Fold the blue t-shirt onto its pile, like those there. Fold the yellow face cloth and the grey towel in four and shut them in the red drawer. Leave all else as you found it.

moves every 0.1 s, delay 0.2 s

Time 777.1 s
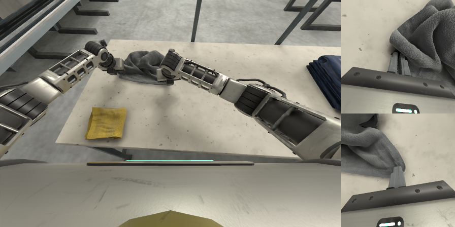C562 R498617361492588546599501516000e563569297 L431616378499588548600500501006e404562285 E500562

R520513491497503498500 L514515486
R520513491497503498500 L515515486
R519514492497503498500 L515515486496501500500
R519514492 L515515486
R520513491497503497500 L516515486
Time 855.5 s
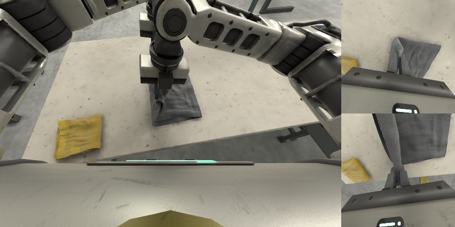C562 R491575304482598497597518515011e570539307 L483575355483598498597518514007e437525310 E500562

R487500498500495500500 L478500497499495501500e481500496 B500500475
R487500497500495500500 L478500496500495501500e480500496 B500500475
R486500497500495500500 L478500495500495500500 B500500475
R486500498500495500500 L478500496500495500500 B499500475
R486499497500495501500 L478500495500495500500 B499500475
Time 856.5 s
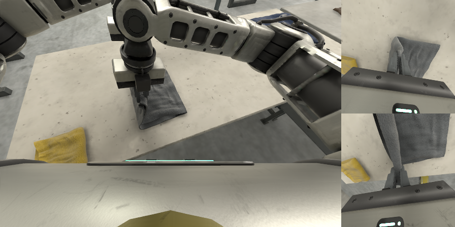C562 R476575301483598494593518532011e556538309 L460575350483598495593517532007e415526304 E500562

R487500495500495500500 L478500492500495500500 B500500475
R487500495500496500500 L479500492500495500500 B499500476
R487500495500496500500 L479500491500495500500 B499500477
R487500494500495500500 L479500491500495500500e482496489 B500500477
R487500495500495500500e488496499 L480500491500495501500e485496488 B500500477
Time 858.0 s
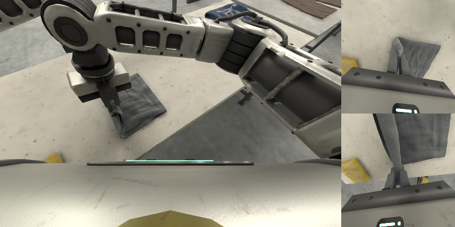C562 R457575293485598491582518555011e536536306 L429575335485598490582518554007e390526286 E500562

R492500495499497500500 L488500492500497500500 B500500486
R493499495500497500500 L488499492500497500500 B499500487
R494500496500497500500 L489500493500497501500 B499500489
R494500496500497500500 L490500493500497501500 B500500490
R494500496 L491500494500497500500 B500500490
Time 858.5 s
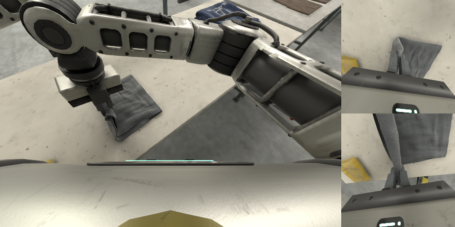C562 R453575290486598490578517560011e531535305 L422575331486598489579518559007e385526280 E500562

R495500497500498500500 L493500495 B500500491
R496500497500498500500 L493500494500498500500 B500500493
R496500496 L494500495 B500500495
R496500497500499500500 L494500496499498501500 B500500495
R497500498 L495500496
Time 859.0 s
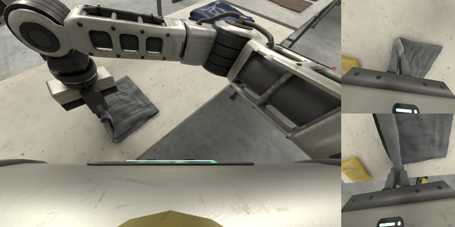C562 R450575288486598489576517563011e528535304 L418575328486598489576518562007e382526276 E500562

R499500499500499500500 L496500497500499500500 B500500498
R499500498 L497500498
R499500498500499500500 L498500498
R499500499
L499500499500499500500
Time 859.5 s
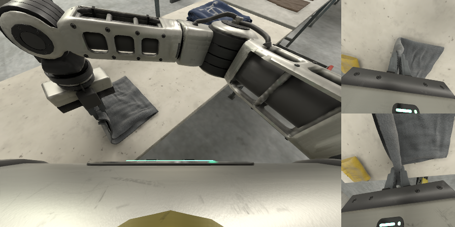C562 R449575287487598489575517564011e527535303 L416575326486598489575518563007e381526274 E500562

hold
hold
hold
R504501504498500502500 L504501504498500502500
R509503507497500504500 L509503508497500504500
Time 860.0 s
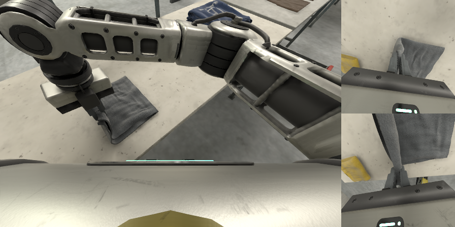C562 R449575287487599489575517564011e526535303 L416575326487598489575518564007e381526273 E500562

R511504510496500504500 L511504510496500505500
R510505509496500504500 L510504509496499505500
R510505508496500504500 L510505509497499504500e513498517
R511505509496500504500 L510506509497500504500e514493518
R510506509496500504500 L510506509496500504500e514492517
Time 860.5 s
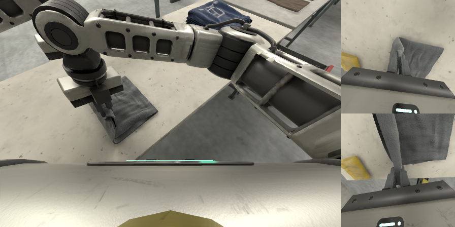C562 R454577291481597483573526563011e536539306 L420577330480597483573526563007e388527283 E500562

R510507509496500505500e510506502 L510506509496500505500e516492517
R510507508496500505500e518511501 L510506509497500505500e517494517
R511507508497500505500 L510507509497500504500e518496517
R511508509497500504500 L510508509496500504500
R510508509496500504500 L510509508496500505500
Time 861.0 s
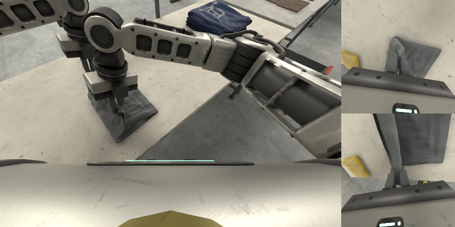C562 R459580296473593476571536561011e545545307 L425580334473593477571536561007e396523292 E500562

R510511509495500504500e509507500 L510510508496500505500e522495516
R510511509496500505500e516515498 L510511509496500505500e524492516
R511512509496500505500 L510511510496500505500e525499515
R511512508496500505500 L511512509496500505500e524506513
R510511509496500505500 L510511508496500505500
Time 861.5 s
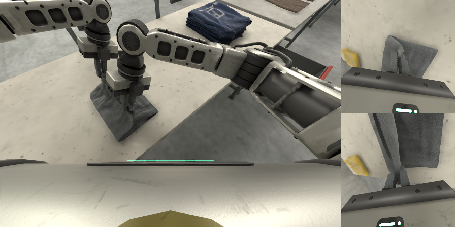C562 R464585300465589470567546558011e554552306 L431585339465589470567546558007e408522300 E500562

R509512508496500505500 L509512508496500505500
R509511508496500504500 L509511508496500505500
R508510507496500504500 L509511507496500505500
R508510507497500504500 L508510506497500504500
R508510506497500504500 L507509507497500503500
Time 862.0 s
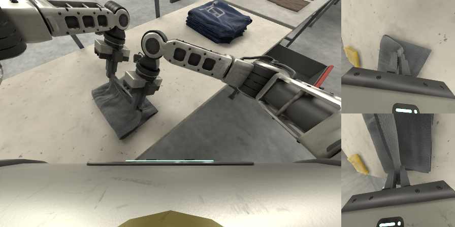C562 R469591305458583463563556554011e561557303 L436591344458583463563556554007e422527306 E500562

R508508507497500503500 L507508507497500503500
R507508506497500503500 L507508506498500504500
R507508506498500503500 L507508506498501504500
R507507506498500503500 L506507505497501503500
R506506505497500503500 L506507505497500503500
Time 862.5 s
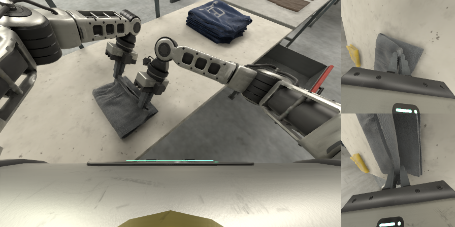C562 R473596308453578459559563551011e565561301 L440596347453578459559562552007e434532309 E500562

R505506504497500503500 L505506504498500503500
R503504503 L503503503499500502500
L501501501
hold
hold
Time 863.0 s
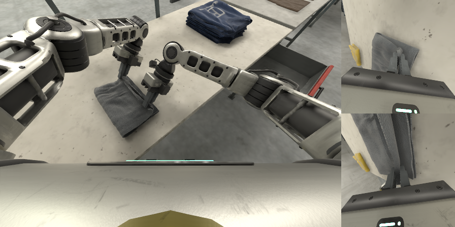C562 R476599311449574456556567549011e566563299 L442599349450575456556566549007e444537309 E500562

R500500500500500500507 L500500500499500500505
R501500500500500500510 L500499501499500500510
R501499500500500500504
R501499500500500500504 L501499500500500501509
L501500500
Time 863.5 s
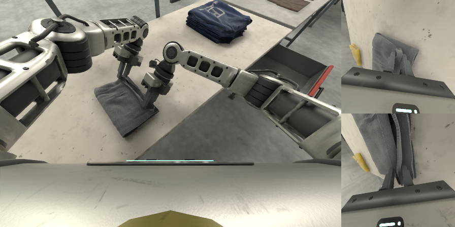C562 R476599311449574456556567549021e567563299 L442599349450574456556567548017e445537309 E500562

R501500501
hold
L500500501
R501500501 L501500501
L502500501
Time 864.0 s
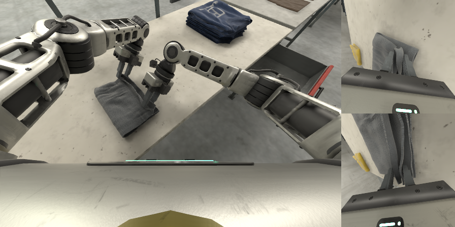C562 R476598311449574456556567549025e567563299 L443598349449574456556567548026e446537309 E500562

R502501502501500498500 L502501502501500498500
R503501503503500496500 L503501503503500496500
R505501504504500496500 L504500504504500496500
R506500505504500496500 L506500505504500496500
R507501506503500495500 L508501506504500496500
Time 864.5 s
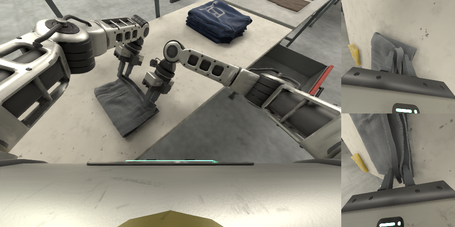C562 R477599312452577458558563551025e567561300 L444599351452577458558564550026e445536309 E500562

R507501506503500495500 L507501507504500495500
R508501507504500496500 L507501507504500495500
R508501507504500496500 L508501507504500496500
R508501507504500496500 L508501507503500496500
R508501507504500496500 L508501507503500496500
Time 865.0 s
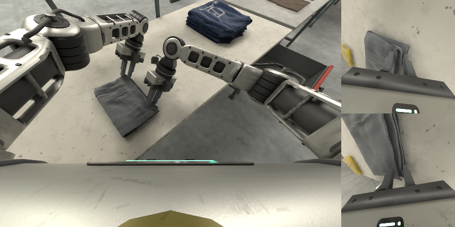C562 R482599315458583464563555555025e568558301 L448599354458583464563555554026e444535309 E500562

R508500507504500495500 L508501506504500495500
R507500506503500495500 L507501506504500495500
R505501505504500496500 L505501505504500496500
R505501504504500496500 L505501505504500496500
R504499503504500496500 L505499504504500495500
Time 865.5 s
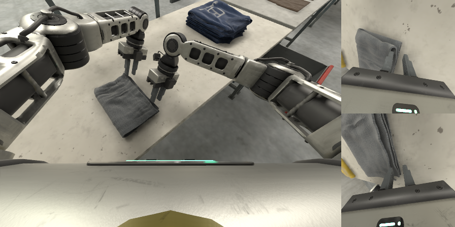C562 R485599319465589470567546558025e569556303 L452600357465589469567546558026e443534309 E500562

R504498503504500495503 L504498503504500495500
R503497503504500495500 L503496503504499496500
R503494503504500495500 L503494503504500495503e487491500
R503492502504500495500 L503492503504500495500e486490499
R503490502504500496500 L502491502504500495500e485492499
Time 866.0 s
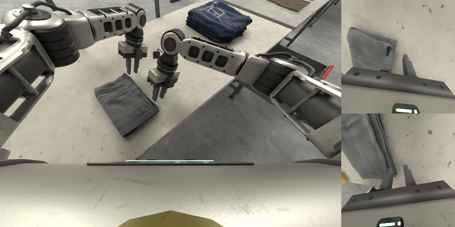C562 R487599321473593477571536561028e568552304 L454599359473593476570536561026e437531309 E500562

R502489502504500496500 L503490502504500495500e485492498
R502488502504500495500 L502488502504500496500
R502488501504500495500 L502487502504500496500
R502489502503500496500 L502488502503500496500
R501493501502500497500 L501493501502500497500
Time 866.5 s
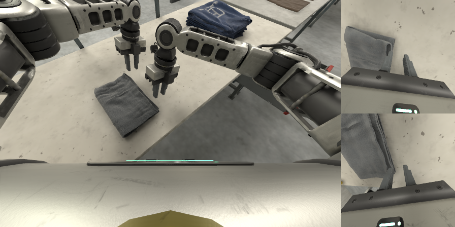C562 R489593322481597484573525563028e567547306 L455593360481597483573526563029e429527308 E500562

hold
hold
hold
R493502496500500500508 L495501493500500500507
R485503493500500500514 L491503486500500499514
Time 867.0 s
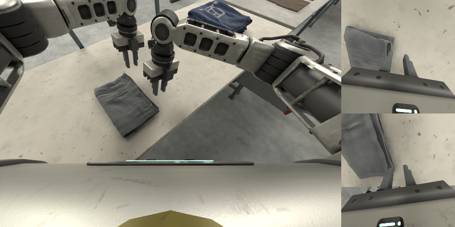C562 R489591322485598487574520564028e566546307 L456591361484598486574521564029e427526308 E500562

R482504491e486498502 L488504483501500499500
R484504492501500499507e487499501 L490504484501500499506
R487504493e488501500 L491504486
R487505493501500500506e489502500 L492505488500500499507
R489506494500500500500 L493506490
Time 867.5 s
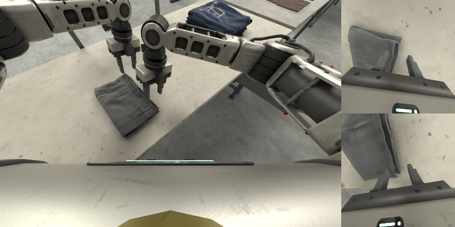C562 R482592318486598487574519564049e559546307 L451592354485598487574519564049e415526304 E500562

R491505495500499500507 L494506491501500499506
R493506496501500499500 L495505493
R495506497501500499500 L496506495
R497507498 L498507497
R498507498 L499508498
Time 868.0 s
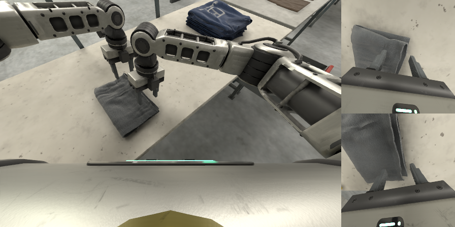C562 R477595315487598488574518565062e555547307 L448595349487598488574518564062e410527301 E500562

R498508498 L498508499
R498508499 L498508499
R499509500 L499509499
R500509500 L500509500
R500506499 L500506500
